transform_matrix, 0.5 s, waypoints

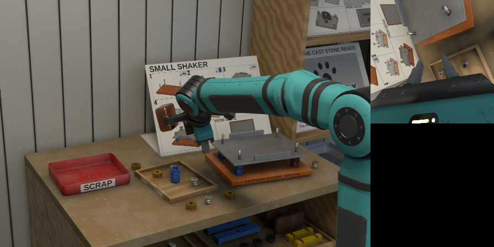R 705 -217 118, 30 -50 -81, -76 39 -52, 46. Camera -315 905 762, 65 -67 -36, -71 -71 3
matrix: -0.577 -0.758 0.305 0.705 -0.775 0.391 -0.497 -0.217 0.257 -0.523 -0.813 0.118; gripper: 0.046

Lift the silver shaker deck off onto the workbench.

matrix: -0.757 -0.414 0.505 0.591 -0.608 0.167 -0.776 -0.235 0.238 -0.895 -0.378 0.115
